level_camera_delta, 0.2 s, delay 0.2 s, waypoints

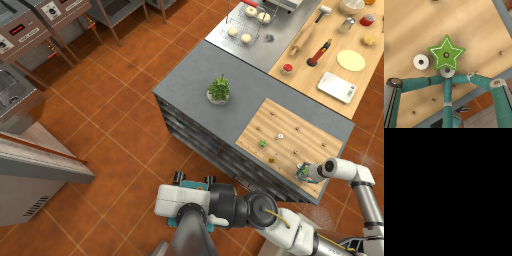R 584 1004 100, 0 100 -1, -21 -1 -98, 9, tips 0 -15 198, 12 7 198, 2 -2 197. Base. Camera 1024, -1 93 36, 100 1 0

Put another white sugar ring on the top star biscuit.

R500500500501501500496t500503501i498499502m495503502 B500500500
